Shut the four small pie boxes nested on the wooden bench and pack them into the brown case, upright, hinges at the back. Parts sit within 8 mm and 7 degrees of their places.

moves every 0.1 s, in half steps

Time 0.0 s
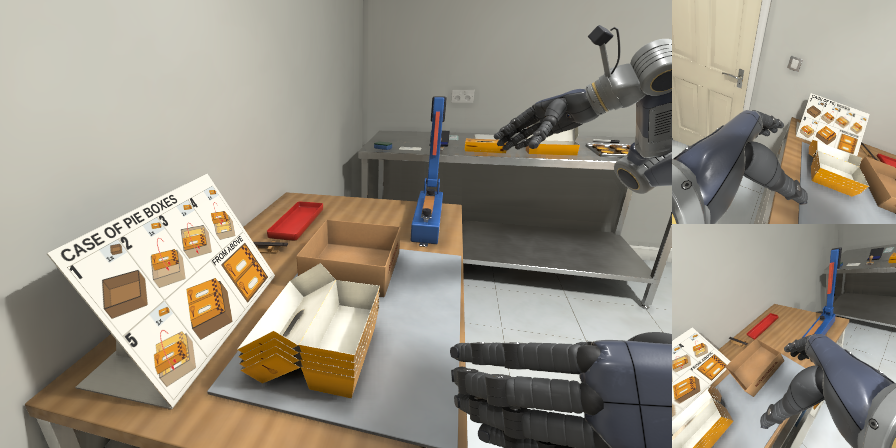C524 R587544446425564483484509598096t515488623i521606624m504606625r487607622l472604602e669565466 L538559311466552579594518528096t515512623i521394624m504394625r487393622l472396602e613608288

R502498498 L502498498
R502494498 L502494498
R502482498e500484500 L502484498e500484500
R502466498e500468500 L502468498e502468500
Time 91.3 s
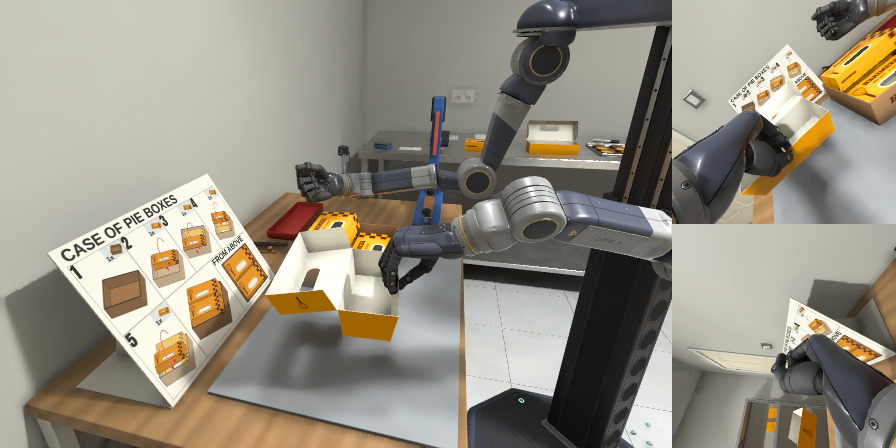C524 R479566471488450414403523500000t535565602i520542564m506540564r490537559l478537555e588579499 L524590393466593512587536465000t516458624i520446626m503449624r487453621l472450610e635577382

hold
L502496500
hold
Lt503468482i499523489m502508496
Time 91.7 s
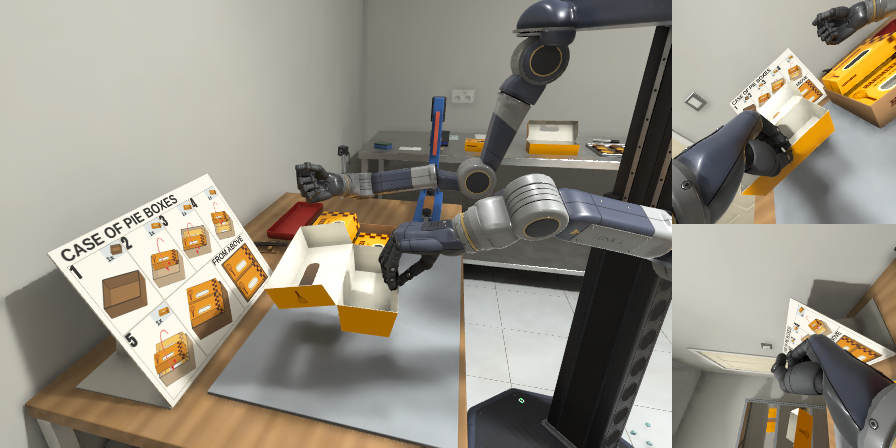C524 R479566471488450414403523500000t535565602i520542564m506540564r490537559l478537555e587579499 L524590393466593513586536465000t516458624i520446626m503449624r487453621l472450610e635577382

hold
L504496506
L504474538500504498500
L504452572498506496500
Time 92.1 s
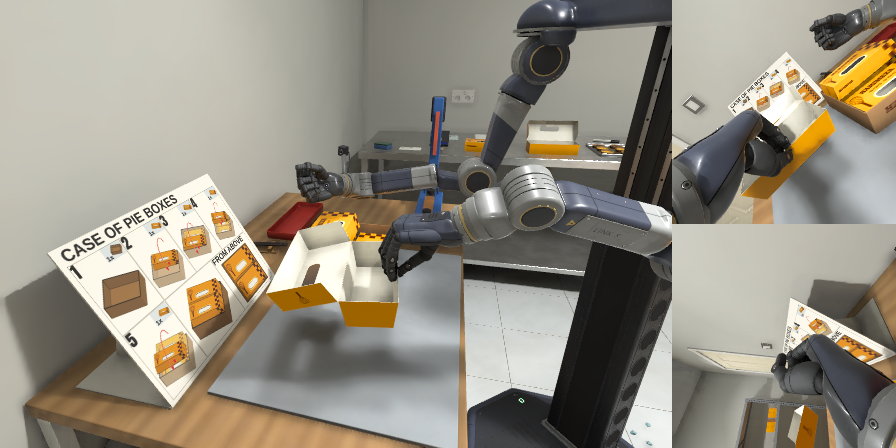C524 R479566471488450414403523500000t535565602i520542564m506540564r490537559l478537555e588579499 L524586398468594513586535463000t516457623i520445626m504449624r487453621l472450610e634576382

L506442590496508496500t502469484i499525488e468486498
L506440594496508496500
L506442592496508496500
L508448592496508496500
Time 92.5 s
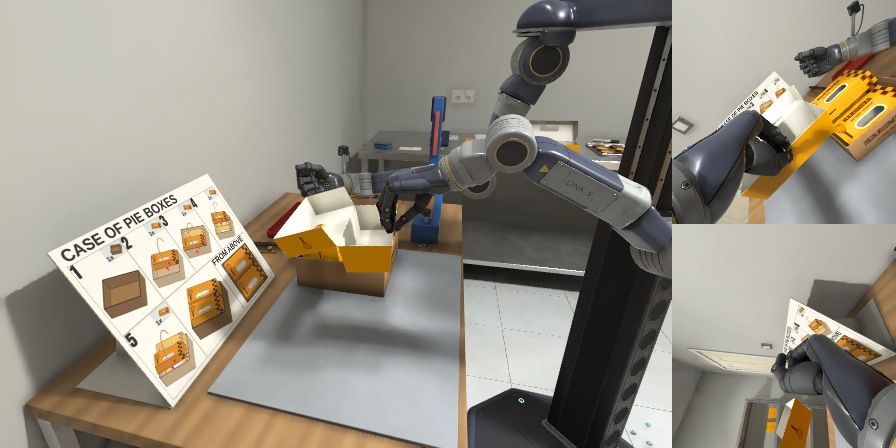C524 R479566471488450414403523500000t535565602i520542564m506540564r490537559l478537555e588579499 L525574419471595512585531457000t516457624i520445626m504449624r487453621l472450610e627573383

L512456594498506496500
L516462596
L520470600500502500500
L522478602
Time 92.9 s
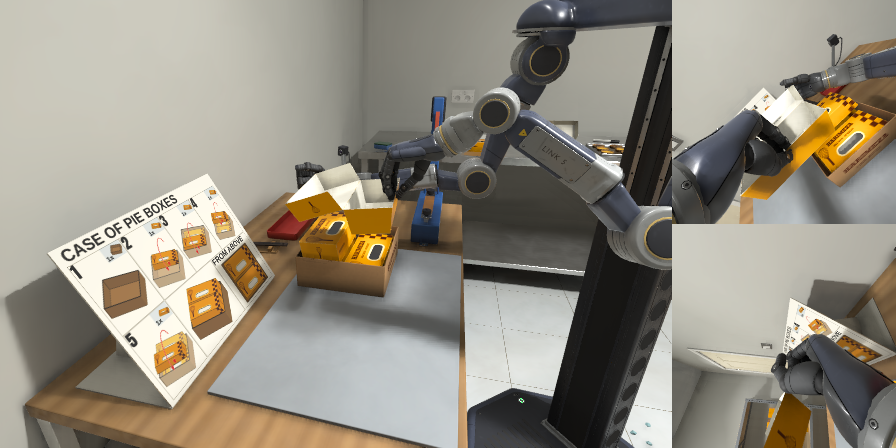C524 R479566471488450414403523500000t535565602i520542564m506540564r490537559l478537555e588579499 L528567440474596512584529455000t516457624i520445626m504449624r487453621l472450610e619570388

R504496500 L524480602
R502494500 L524482600
R502488498502500500500 L522490592
R502482498t499500500 L518502580t500470483i499526487m500506497
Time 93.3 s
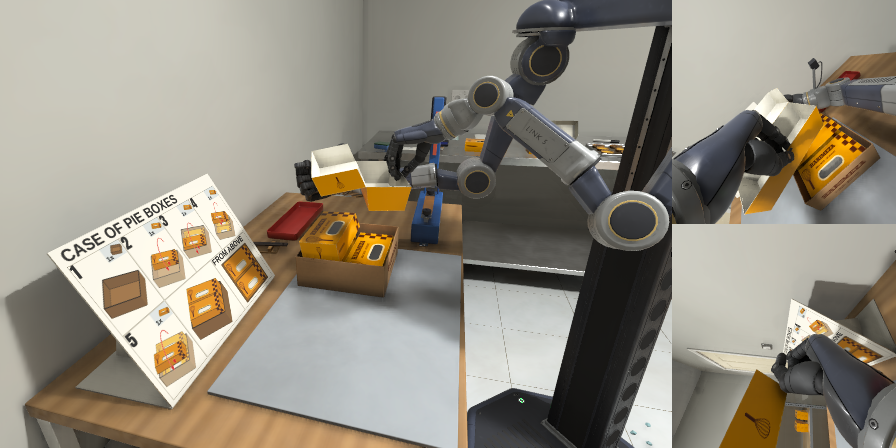C524 R479564472488451414403523500000t535566601i520542564m506540564r490537559l478537555e587579500 L533564462474596512585529455000t518458624i520444626m504452623r488456619l472450610e614567396

R502474496 L512526552m500503498
R502462496 L506548526t498468482i499527486m500501500
R506452494 L504556508t496468482m500499501
R510444494 L500552502
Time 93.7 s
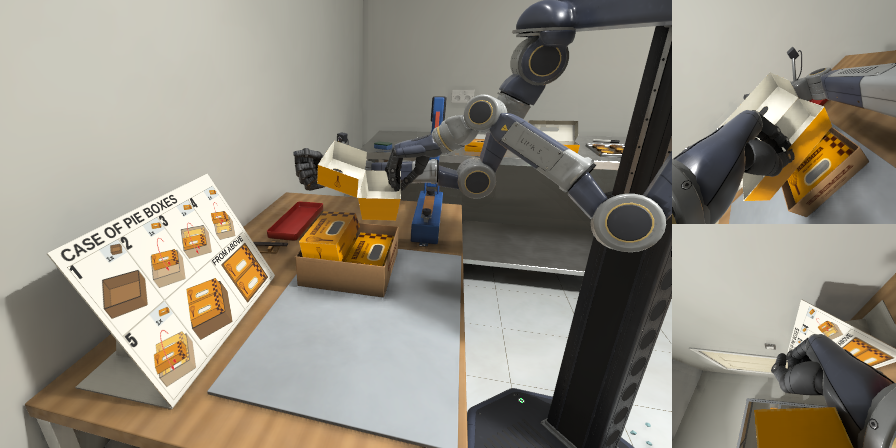C524 R479556471488451414403523500000t535565602i520542564m506540564r490537559l478537555e588579500 L533574467473596512584529455000t517458624i521445626m504450624r488454620l472450610e616569399

R516442494 L492546500t497469483i498525487m501505497
R518446496 L484542502t498470483r501504498
R510460498 L472542506
R500476500 L466540508
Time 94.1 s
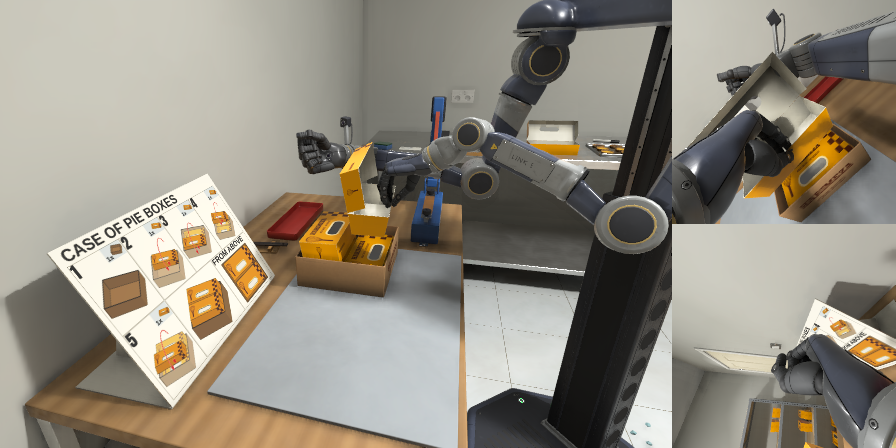C524 R481546471488451414403523500000t535565602i520542564m506540564r490537559l478537555e589580500 L528584468474596512584529455000t517458624i521446626m505450624r488454620l472450610e618570400

L476524506
R500496500 Lt497470484i498524488m500506497r501505498
hold
hold
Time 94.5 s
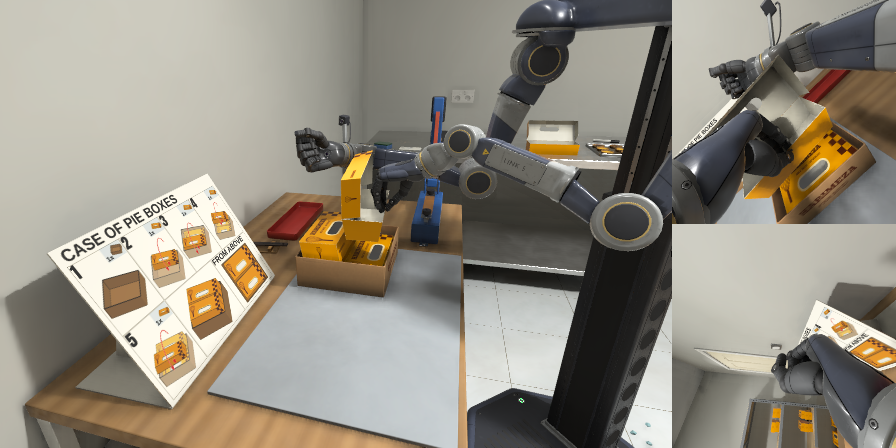C524 R480546471488451414403523500000t535565602i520542564m506540564r490537559l478537555e588579500 L526586469473596512584529455000t517458624i521446626m504450624r487455621l472450610e616570401

hold
hold
hold
R508514506 L504512504494508500500
R514530510 L504524506492516500500
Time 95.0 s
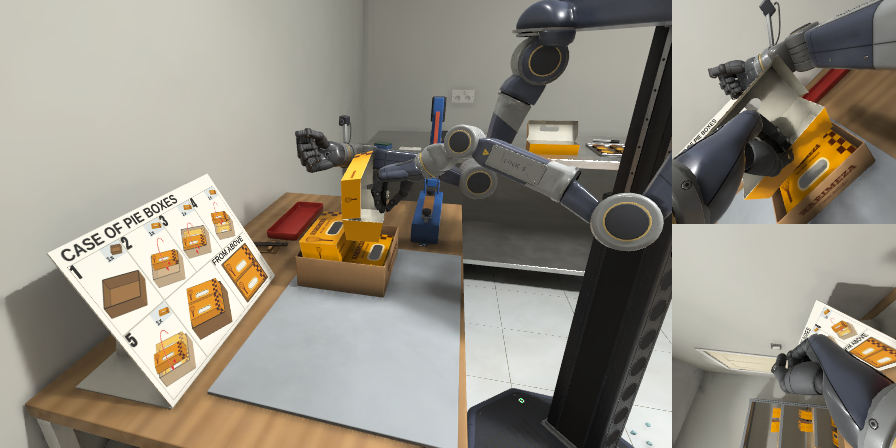C524 R481547471488451414403523500000t535565602i520542564m506540564r490537559l478537555e589580500 L526587469474596511583528452000t517458624i521446626m504450624r487455621l472450610e616569400

R512540508 L504530504494512500500t496470484m500505498r502504497
R506542502 L504528502
R504542498 L504530502
R502538498 L504526500
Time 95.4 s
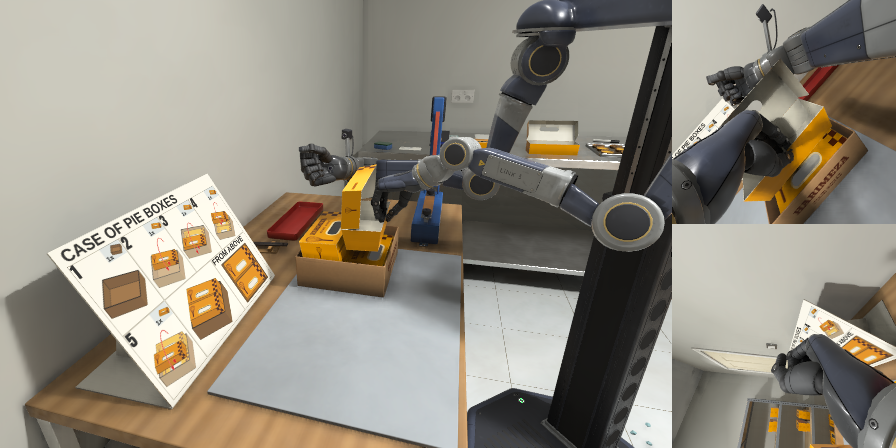C524 R482556472488451414403523500000t535565602i520542564m506540564r490537559l478537555e590580499 L526594470475596510581527447000t517458624i521445626m504450624r488455620l472450610e617570400

R502522498 L504514500
hold
R504498500 Lt495470484m501504498r501505497
L502498498
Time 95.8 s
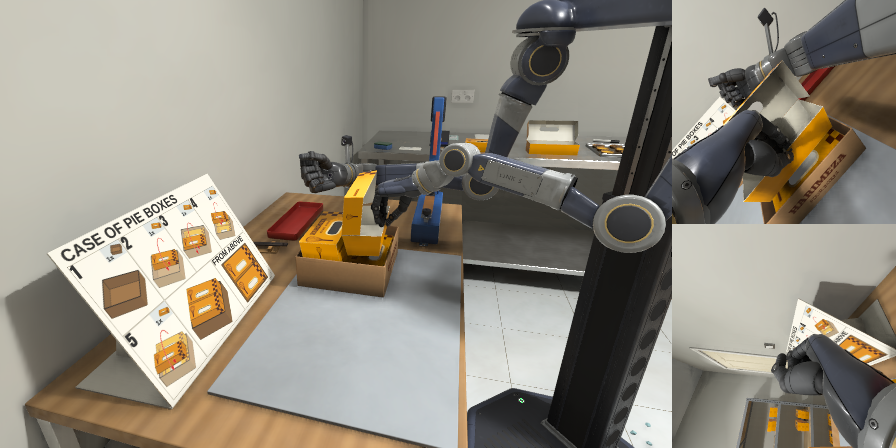C524 R482560472488451414403523500000t535565602i520542564m506540564r490537559l478537555e590580499 L526596470475596510581527447000t516458624i521445626m504450624r489455620l472450610e618570400

hold
hold
hold
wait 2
R502502498 L504504498502504502500
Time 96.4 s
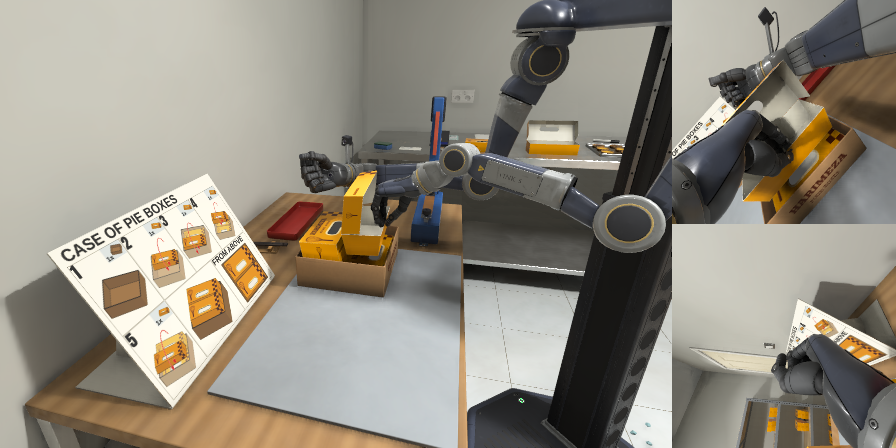C524 R482560472488451414403523500000t535565602i520542564m506540564r490537559l478537555e590580499 L526596470475596510581527447000t516458624i521445626m504450624r489455620l472450610e617570400

R502506500 L502510498502506502500t494471484
R502506500 L502514498504506504500
R502506500 L502512498504506504500
L504508498
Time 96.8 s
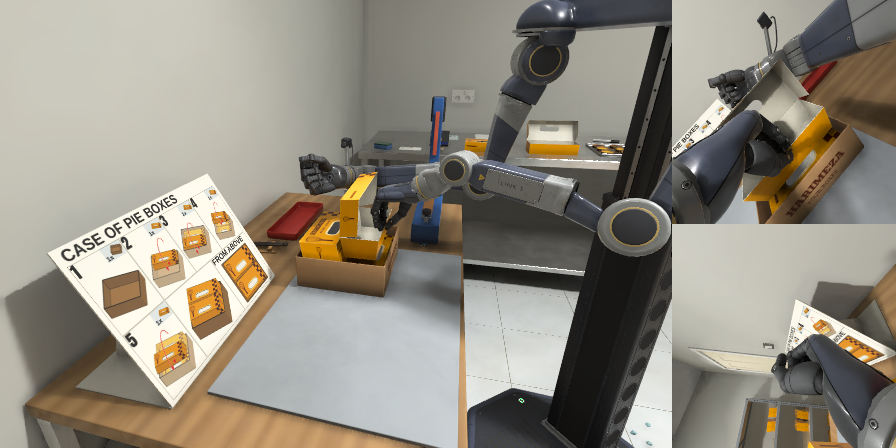C524 R481561473488451414403523500000t535565602i520542564m506540564r490537559l478537555e590580499 L526599470473595513578529445000t516458624i521445626m504450624r489455620l472450610e619571399

hold
hold
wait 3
L504498502
hold
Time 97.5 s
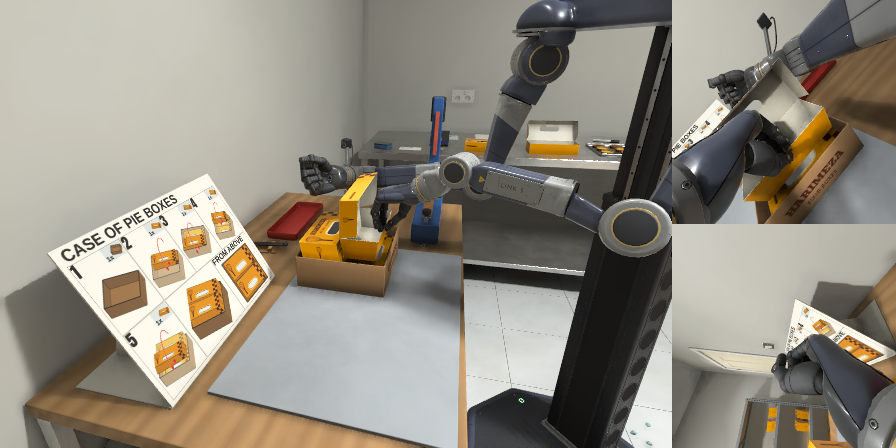C524 R481562473488451414403523500000t535565602i520542564m506540564r490537559l478537555e590580499 L526599470473595513577530444000t516458624i521445626m504450624r489455620l472450610e619571399

hold
Lt494471485i498525487r501506496
hold
Lt497478490i499519491m500503498r501504497
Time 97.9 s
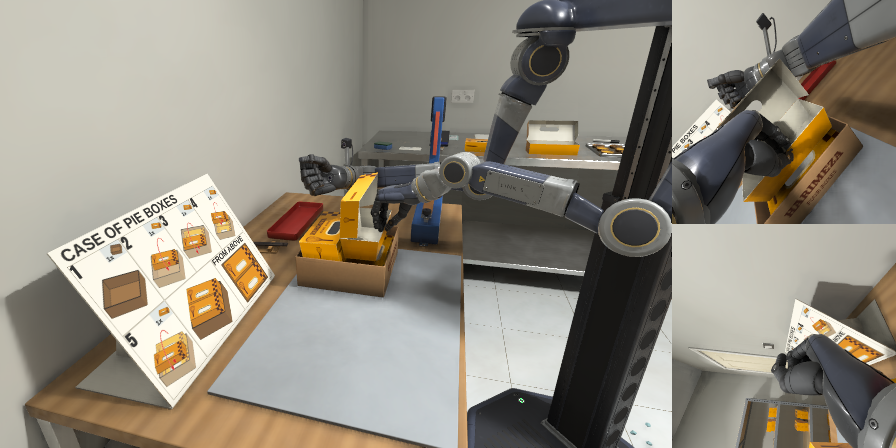C524 R481561473488451414403523500000t535565602i520542564m506540564r490537559l478537555e590580499 L526599470473595513577530444000t516458624i521446626m504450624r489456619l472450610e619571399

Lt498492497i499506498m500501500r500501499
Lt500501500i501499500m500499500r500499500l500499500
Lt500502500i502498500m500498500r500497501l500497500
Lt500503500i501497500m500496500r500496501l500496500
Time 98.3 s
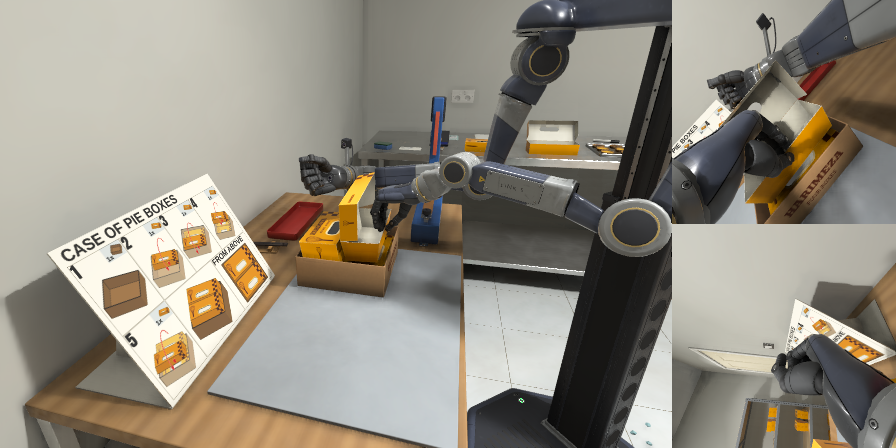C524 R481562473488451414403523500000t535565602i520542564m506540564r490537559l478537555e590580499 L526599470473595513577530444000t517461624i521443626m504449625r489454620l472449610e619571399

Lt499503500i500496500m500496500r500496500l500495500
Lt499511500i500491500m500488501r499483502l501488500
Li500493499r499485501l500488500
Lt499507500m500492500r499488501l500493500
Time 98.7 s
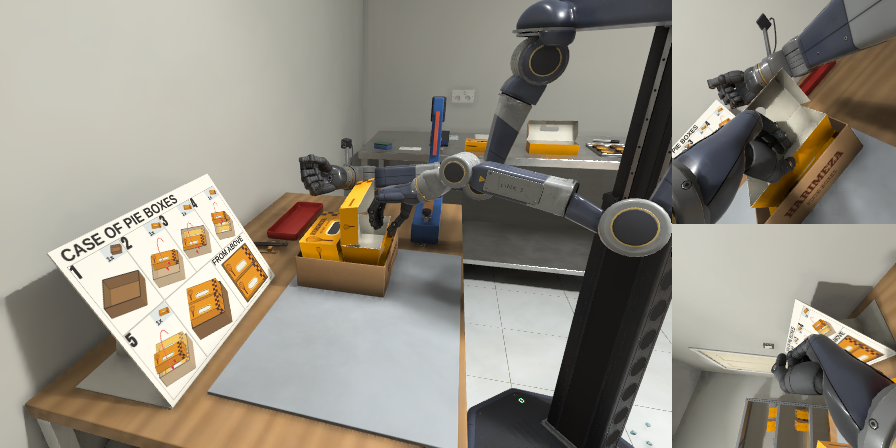C524 R481562473488451414403523500000t535565602i520542564m506540564r490537559l478537555e590580499 L526599470473595513577530444017t516469624i521436626m504438625r488440621l473438610e619571399

Lr500495500l500494500
Lm500498500
hold
Lr500499500
hold
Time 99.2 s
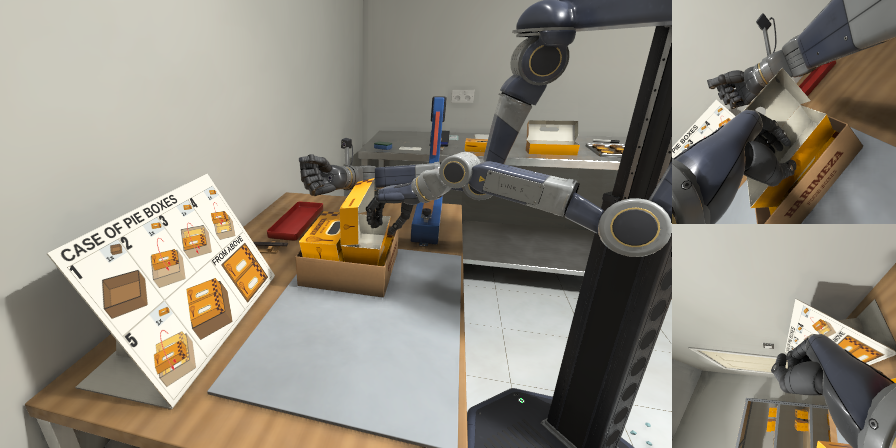C524 R481561473488451414403523500000t535565602i520542564m506540564r490537559l478537555e590580499 L526599470473595513577530444022t515472624i521434625m504434625r488434621l473432610e619571399

hold
L512480494
L524458486e504502484
L542450470
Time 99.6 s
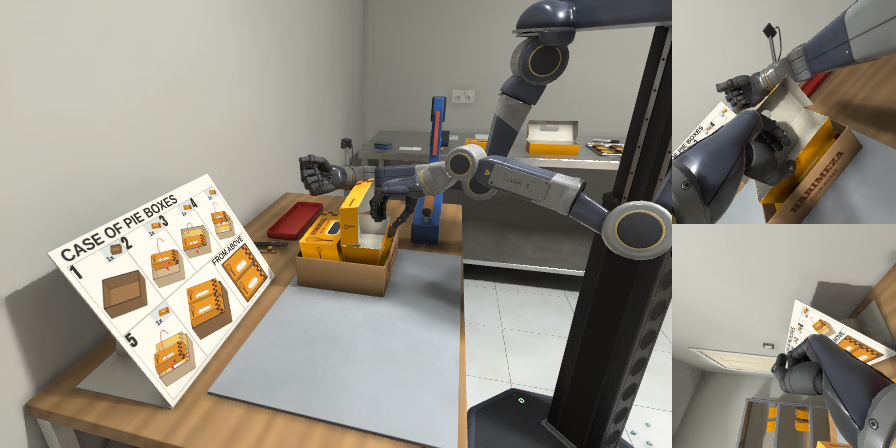C524 R481562473488451414403523500000t535565602i520542564m506540564r490537559l478537555e590580499 L529594468473595513577530444022t515472624i521434625m504434625r488434621l473432610e620572397

R506496498 L556452454
R518484490 L550456440502502502500
R532476484 L536464430504502504500
R542484486 L516476418506504504500
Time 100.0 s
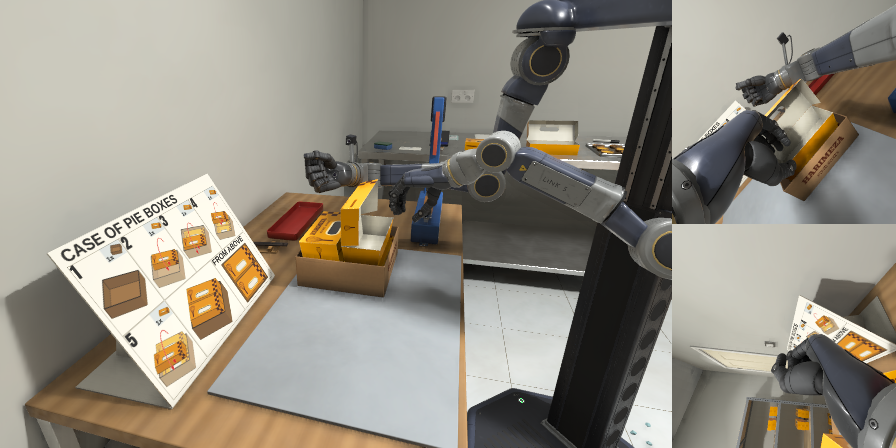C524 R486558470488451414403523500000t535565602i520542564m506540564r490537559l478537555e593581499 L538585455471594516576533444022t515472624i521434625m504434625r488434621l473432610e630577392

R546498492 L500484408508506506500
R546510494 L492488404510506508500
R546516494 L492488404510504508500
R548518492 L492486404510504508500
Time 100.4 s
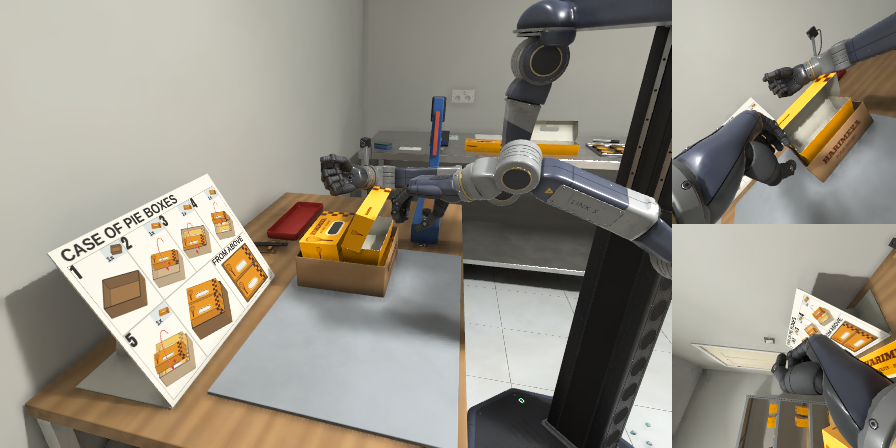C524 R495561469488451414403523501000t535565602i520542564m506540564r490537559l478537555e603583497 L536582434466591524572542444022t515472624i521434625m504434625r488434621l473432610e637579387

R544518490 L492486404510506510500
R528512494 L492488404510506510500
L492488410510504508500
L494492444
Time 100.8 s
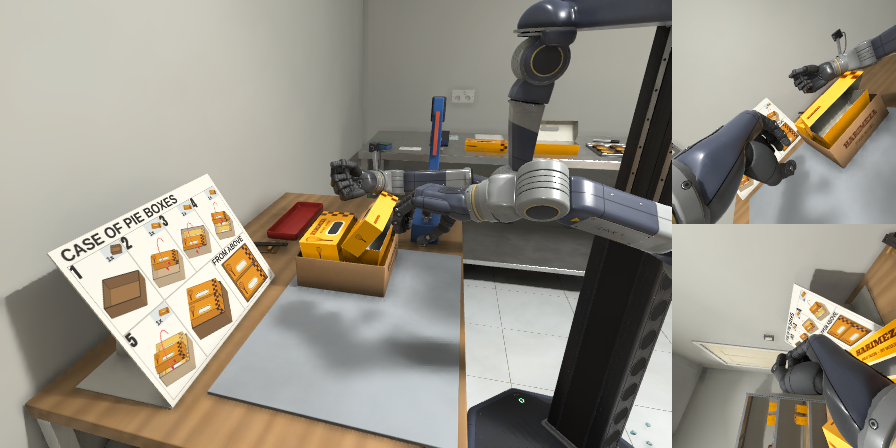C524 R500563468488451414403523501000t535565602i520542564m506540564r490537559l478537555e609584496 L534579415461586532567550445022t515472624i521434625m504434625r488434621l473432610e640578382

hold
R502498500
hold
hold
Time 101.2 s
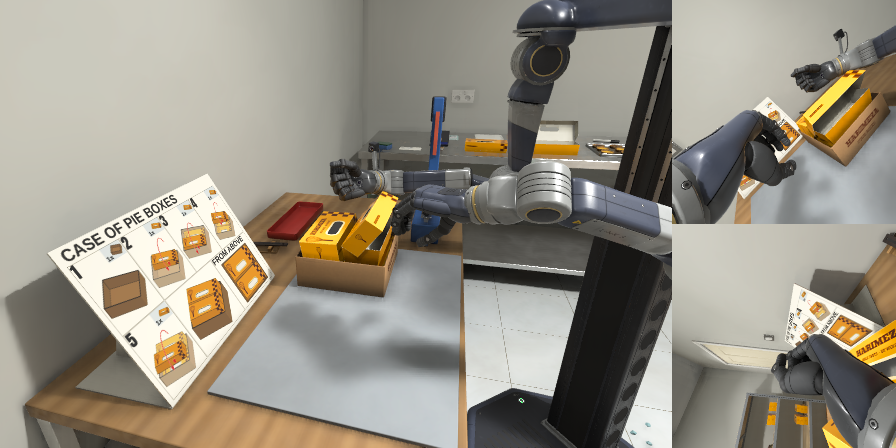C524 R500563468488451414403523500000t535565602i520542564m506540564r490537559l478537555e609584496 L533579414461587532567550445022t515472624i521434625m504434625r488434621l473432610e640578382

hold
R514468500494500506500
R528438500490500510500
R544432490488500512500
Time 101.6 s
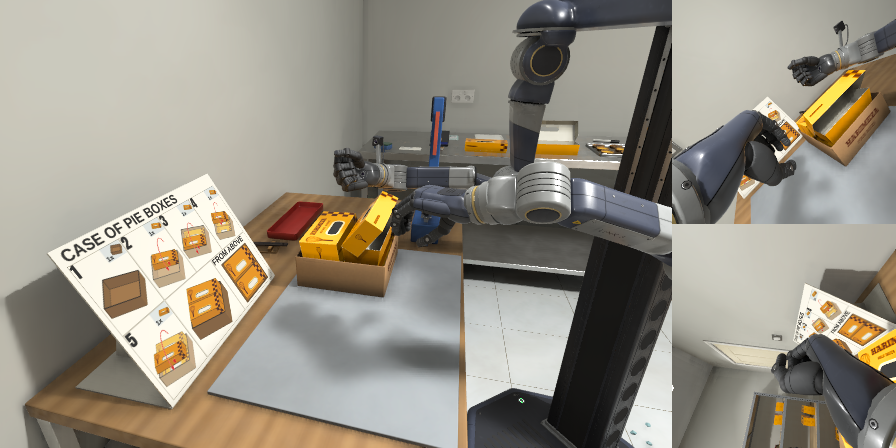C524 R503555468490446416402518499000t535565602i520542564m506540564r490537559l478537555e610584496 L533580414461587532567550445022t515472624i521434625m504434625r488434621l473432610e640578382

R556440476484500516500
R560450460482500518500 L504498498
R556458446482500518500
R532464428480500518500
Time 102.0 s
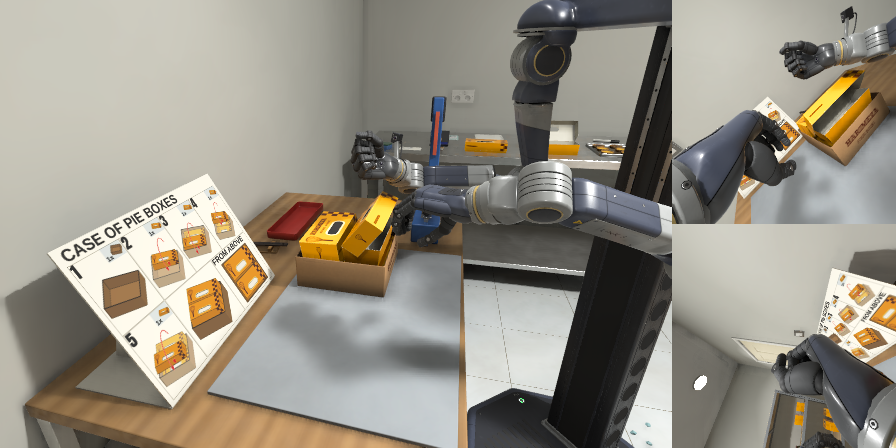C524 R515544458498435424400505498000t535565602i520542564m506540564r490537559l478537555e620584495 L534579414461587532567550445022t515472624i521434625m504434625r488434621l473432610e640578382

R506470414478498520500
R492472408480498520500
R488474414482500518500
R484482446488502512500
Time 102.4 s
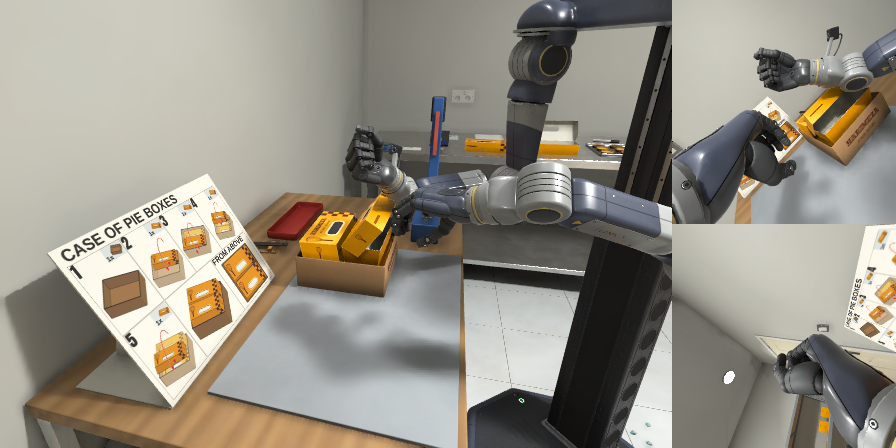C524 R513538440509425434400491497000t535565602i520542564m506540564r490537559l478537555e610584496 L533580414461587532567550445022t515472624i521434625m504434625r488434621l473432610e640578382

R478492480494502506500
R474498502498500502500
R474500510e468496502
R472502512
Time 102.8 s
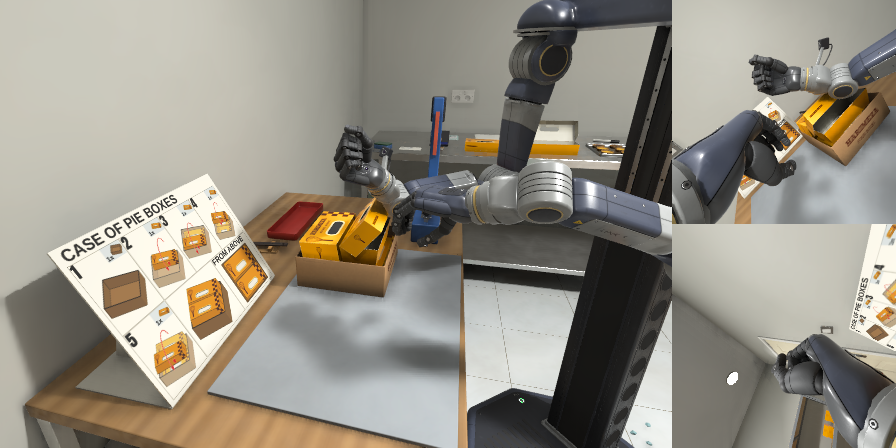C524 R507538440510424435401489498000t535565602i520542564m506540564r490537559l478537555e603583495 L533579414461587532567550445022t515472624i521434625m504434625r488434621l473432610e640578382

R474500510
R484500504
hold
hold
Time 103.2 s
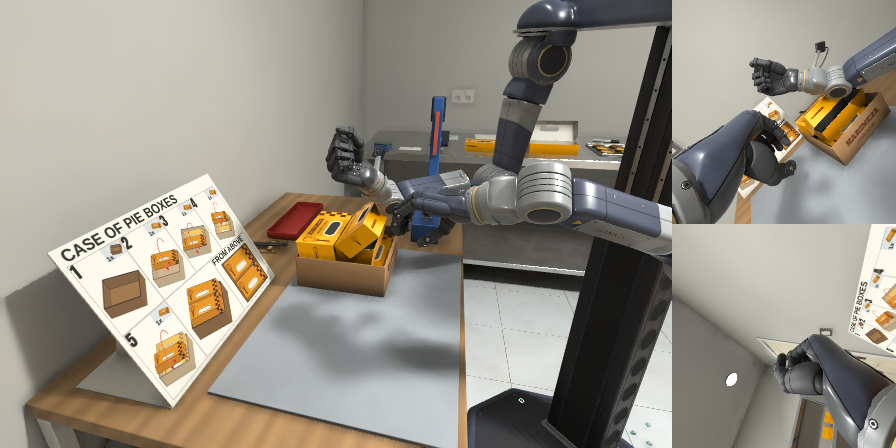C524 R504538441509424435401489498000t535565602i520542564m506540564r490537559l478537555e599583495 L533580414461587532567550445022t515472624i521434625m504434625r488434621l473432610e640578382

hold
hold
R504474502
R498454502
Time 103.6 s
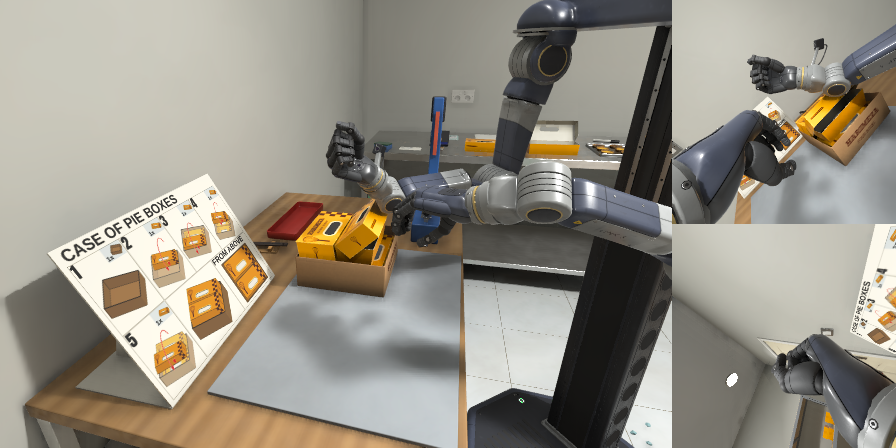C524 R504535441509424435401489498000t535565602i520542564m506540564r490537559l478537555e599583495 L533579414461587532567550445022t515472624i521434625m504434625r488434621l473432610e640578382

R470466508502500500500
R442490512504500498500e450488484
R430506514502500496500e446484478
R438514512502500496500e450482480
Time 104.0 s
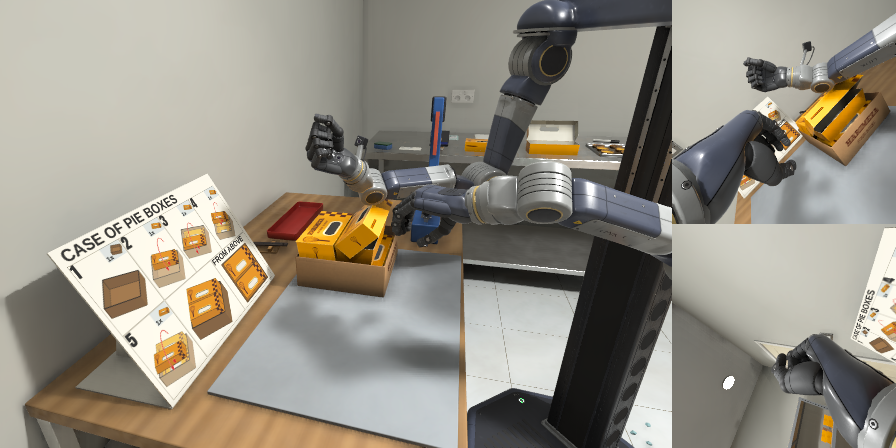C524 R491533443508425434400491497000t534565602i520542564m506540564r490537559l478537555e590580492 L533580414461587532567550445022t515472624i521434625m504434625r488434621l473432610e640578382

R460530510e466486482
R480544508
R492548506
R498544506
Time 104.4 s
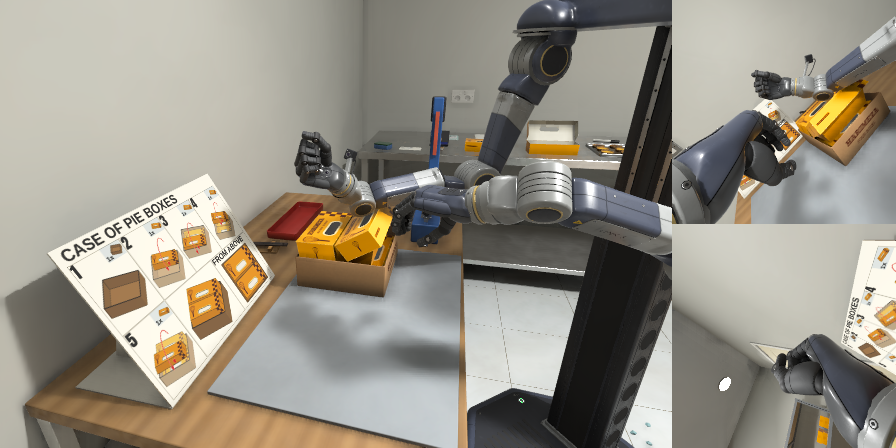C524 R486543445508426434400492498000t535565602i520542564m506540564r490537559l478537555e585578490 L533579414461587532567550445022t515472624i521434625m504434625r488434621l473432610e640578382

R502542504e494496488
R504536504e496496488
R506526502
R506518502
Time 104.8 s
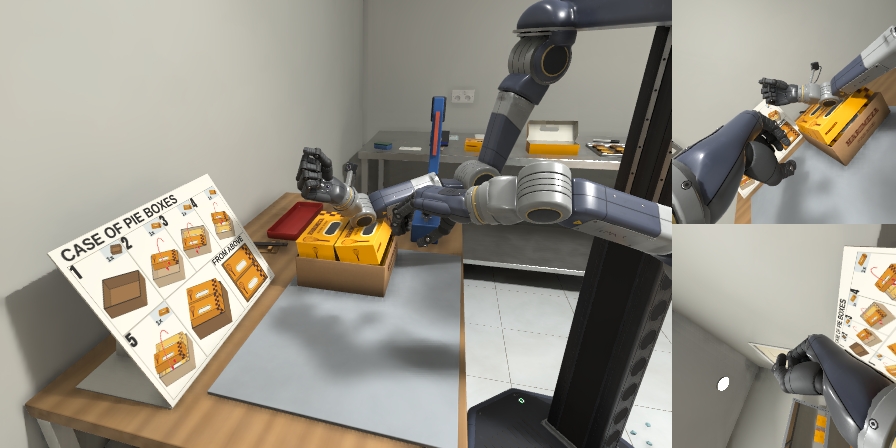C524 R487550445508426433400492498000t535565602i520542564m506540564r490537559l478537555e585578488 L533580414461587532567550445022t515472624i521434625m504434625r488434621l473432610e640578382

R506510502
hold
hold
hold
R508500498
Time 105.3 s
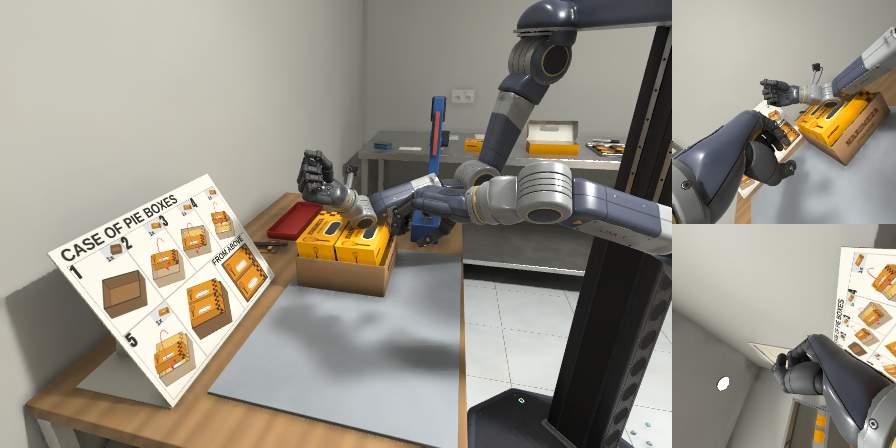C524 R487551446508426433400492498000t534565602i520542564m506540564r490537559l478537555e585578488 L533580414461587532567550445022t515472624i521434625m504434625r488434621l473432610e640578382

R516500498
R522500498
R522500496
hold
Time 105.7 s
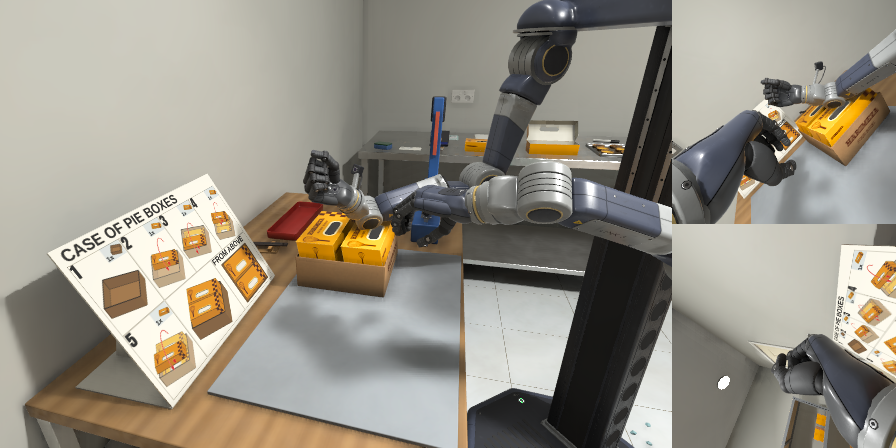C524 R491551445508426433400492498000t535565602i520542564m506540564r490537559l478537555e588579488 L533579414461587532567550445022t515472624i521434625m504434625r488434621l473432610e640578382

hold
R502500500
hold
R500496500
R494482502502500498500
R482470506504500496500
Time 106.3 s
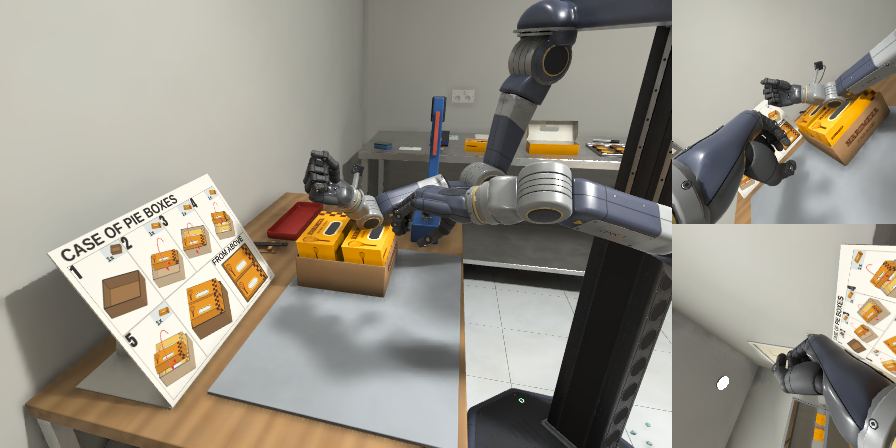C524 R490550445507426433400493498000t534565602i520542564m506540564r490537559l478537555e588579489 L533580414461587532567550445022t515472624i521434625m504434625r488434621l473432610e640578382

R460476520
R440492534504500498500
R428504540504500496500
R428506538504500496500
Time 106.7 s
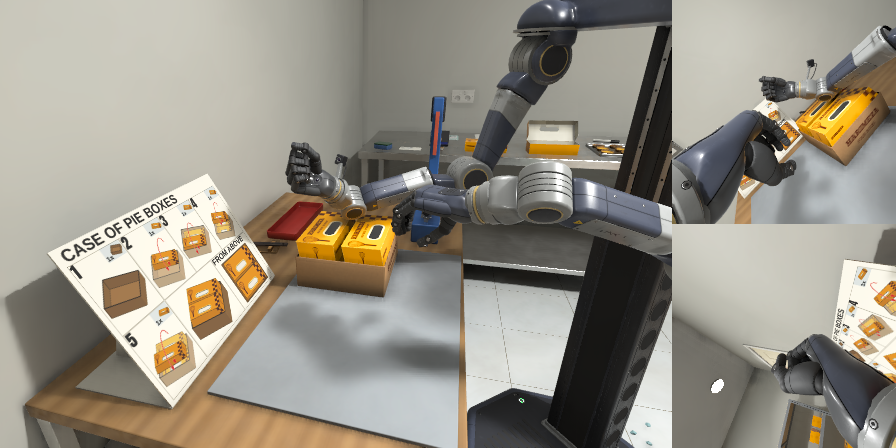C524 R478548451505428431400495497000t534565602i520542564m506540564r490537559l478537555e578574490 L533579414461587532567550445022t515472624i521434625m504434625r488434621l473432610e640578382

R438506534
R450510528504500498500
R472518514504500496500
R490522504
